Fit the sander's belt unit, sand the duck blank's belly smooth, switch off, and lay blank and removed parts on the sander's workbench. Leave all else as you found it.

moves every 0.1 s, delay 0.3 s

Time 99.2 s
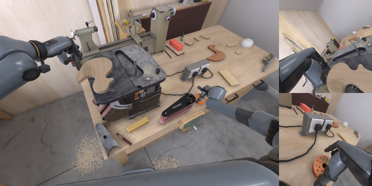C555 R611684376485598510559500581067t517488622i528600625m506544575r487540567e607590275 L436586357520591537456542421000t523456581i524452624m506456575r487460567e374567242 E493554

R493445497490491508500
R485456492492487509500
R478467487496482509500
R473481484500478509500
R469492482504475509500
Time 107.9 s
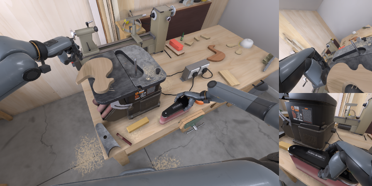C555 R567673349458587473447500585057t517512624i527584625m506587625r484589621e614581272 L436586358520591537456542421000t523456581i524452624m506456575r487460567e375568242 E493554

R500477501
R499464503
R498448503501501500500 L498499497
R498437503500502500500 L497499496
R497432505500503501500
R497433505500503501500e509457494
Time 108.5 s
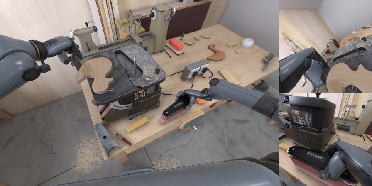C555 R566666348458587473447500585057t515512624i527584625m506586625r484589621e617574270 L436586357519591537456541420000t523456581i524452624m506456575r487460567e374567241 E493554

R498433505500503500500t507543488i498476496m500486497e507454493
R498433505500503500500e504459493
R497434505500503500500e501463493
R494434507500503501500e499468494
R491435510501505501500e498473494
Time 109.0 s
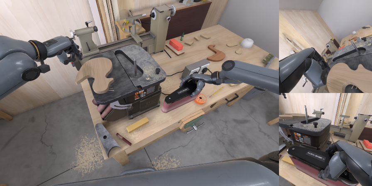C555 R565633351457587476451500587057t515512624i527583625m506586625r484589621e623552266 L436586357519591537456542421000t523456581i524452624m506456575r487460567e374567242 E493554

R488437513500508500500e497476496
R485439516500512500500
R481440518500515501500
R478443519500517501500
R475444521501517500500
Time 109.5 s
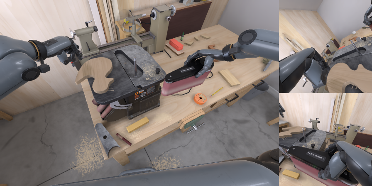C555 R562601356455587480460500591057t516511624i527583625m506586625r484589621e623535263 L436586357519591537456542420000t523456581i524452624m506456575r487460567e374567242 E493554

R470448522501517500500t508543488r500494500
R464454522500519501500
R460465519500521501500
R459478514501522501500
R457488510501524500500
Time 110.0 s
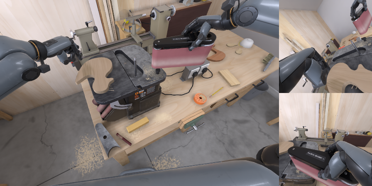C555 R549572368451587494488500599057t516511624i527583625m506586625r484589621e621534267 L436586357519591537456542420000t523456581i524452624m506456575r487460567e374567242 E493554

R454494508501524500500
R451498507501524501500
R450501507500524501500
R450501507500524500500e446506547
R449501506501524499500e439502542
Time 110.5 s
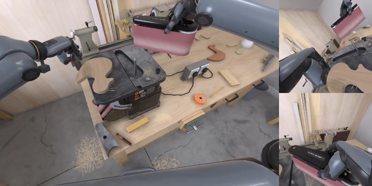C555 R527563377453587515530500595057t518511624i527584625m506586625r484588621e611545289 L436586357519591537456541420000t523456581i524452624m506456575r487460567e374567242 E493554

R449500506501524500500e434501535
R449500505501523500500e429497529
R456499504501521500500e434494520
R465500502500517500500e445496511
R479498501500511500500e464496505 L501498498
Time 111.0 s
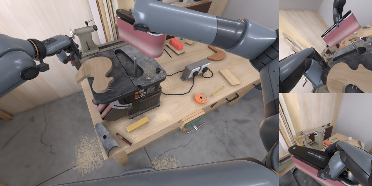C555 R501564383464587534569500572057t518511624i527584625m506586625r484588621e582548313 L436585357519591537456541420000t523456581i524452624m506456575r487460567e374567241 E493554

R493496499501505500500t504543488r500494500
hold
R504495496
hold
R501497497
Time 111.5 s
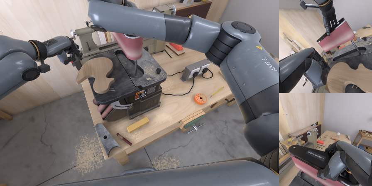C555 R486567386474587543586500552057t518511624i527584625m506586624r484588621e558547319 L436586357520591537456542420000t523456581i524452624m506456575r487460567e375567242 E493554

R500500497501498500500
R502500496
R503498496
R503495497500500501500
L501499497
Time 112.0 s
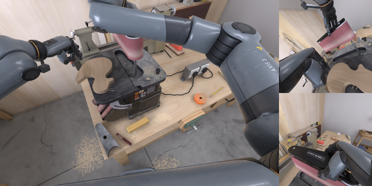C555 R486567386474586543585500553057t517511624i527583625m506586624r484588621e559548319 L436586357520591537456542420000t523456581i524452624m506456575r487460567e374567242 E493554

hold
hold
hold
R501494496
R501493495
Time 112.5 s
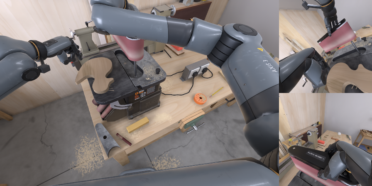C555 R486568386473586543585500553057t517511624i527583625m506586624r484588621e559548318 L436586357520591537456542420000t523456581i524452624m506456575r487460567e374567241 E493554

hold
hold
hold
R500496498
R500498499501501500500
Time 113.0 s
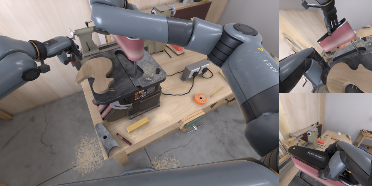C555 R486568385473586543585500553057t517511624i527583625m506586624r484588621e559548318 L436586357520591537456542420000t523456581i524452624m506456575r487460567e374567241 E493554

R500500499
R500502498500501501500t506543488r499494500
R501503498
R501504497
R501504497
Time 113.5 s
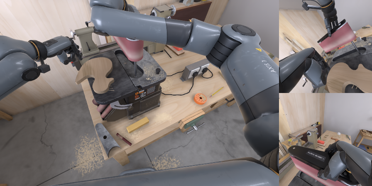C555 R486569386473586543585500552057t517511624i527583625m506586624r484588621e559549318 L436586357520591537456542420000t523456581i524452624m506456575r487460567e374567241 E493554

R500503497
R501501497501500500500
R501499497
R501497497r499494500
Rr499494500
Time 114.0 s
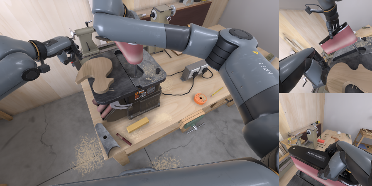C555 R486574386473586543585501552057t517511624i527583625m506586624r484588621e559551318 L436586357520591537456542420000t523456581i524452624m506456575r487460567e374567241 E493554

Rr499494500
Rr499494500
R500496497r499494500
R501502497r499494500
R501509497r499494500e503505499
R501518497501500500500r499494500e503507499
R501523497r499494500e502510499
R501525497r499494500e503513498
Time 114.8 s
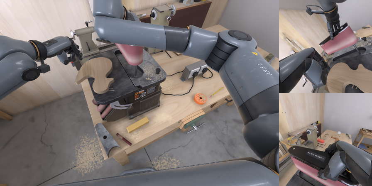C555 R486576386473586543585501552057t517511624i527583625m506586624r484588621e559552318 L436586357520591537456542420000t523456581i524452624m506456575r487460567e374567242 E493554

R501524497r499494500e503511498
R501521497502500500500r499494500e503509498
R501518497r499494500e503508498
R501514498r499494500e500507499
R501512498r499495500e500506499
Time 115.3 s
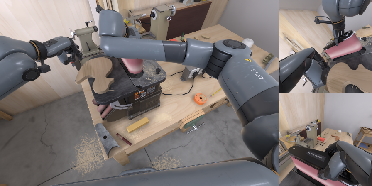C555 R486590386473586544585500552057t517511624i527583625m506586624r484588621e560558317 L436586357520591537456542420000t523456581i524452624m506456575r487460567e374567241 E493554

R501509498r499495500e501505499
R501506498r499494500e502503499
R500502498r499494500e500500500
Rr499495500
R500497498r499495500
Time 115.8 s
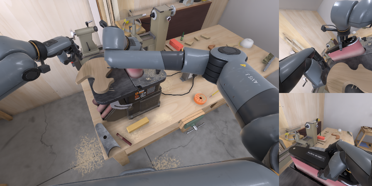C555 R486600386473585545585500552057t517511624i527583625m506586624r484588621e561563317 L436586357520591537456542420000t523456581i524452624m506456575r487460567e374567242 E493554

Rr499495500
R500500499t504533493i499482498m500490499r499496500
Rt501512499i500494500m500496500r500499500
Rt500499500i500501500m500501500r500501500
Rt500499500i500501500m500501500r500501500
Rt500499500i500502500m500502500r500502500
